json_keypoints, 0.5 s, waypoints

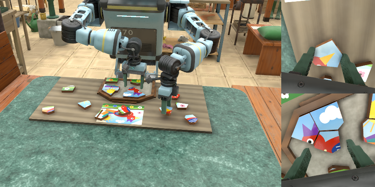R 429 39 62, 1 0 -100, -13 -99 0, 74. L 615 206 59, 0 0 -100, -95 30 0, 53. Base. Camera 1633 176 716, -86 -7 -50, -10 100 2
{"right": {"points": [427.5, 38.8, 182.5, 434.8, 84.9, 62.5, 422.8, -7.9, 62.5]}, "left": {"points": [614.9, 205.8, 179.3, 580.0, 216.9, 59.3, 649.9, 195.0, 59.2]}, "base": [0.0, 0.0, 0.000]}

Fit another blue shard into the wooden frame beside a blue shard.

{"right": {"points": [519.7, -8.2, 187.9, 502.6, 35.3, 68.0, 539.0, -50.9, 67.9]}, "left": {"points": [565.3, 176.5, 191.9, 546.1, 201.6, 71.9, 585.6, 151.6, 72.0]}}
